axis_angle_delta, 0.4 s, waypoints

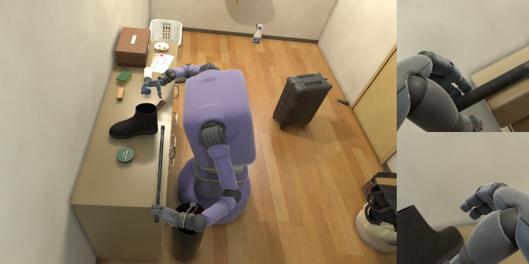R 479 -82 923, 5 95 -31, 94 6 34, 83, tips 17 -11 104, 26 92 107, 7 92 107. L 391 574 805, 65 -30 -70, -74 -3 -68, 32, tips 17 -16 105, 26 -64 106, 7 -64 106. Camera 333 1124 1985, -8 -66 -75, -99 1 11

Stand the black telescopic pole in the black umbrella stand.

right position: 0.0 0.0 0.0
left position: -0.5 0.0 0.7; rotation: 0.76 -0.01 0.65 2.1; gripper: 3.2; thumb: 0.0 0.0 0.0; index: 0.0 0.0 0.0; middle: 0.0 0.0 0.0
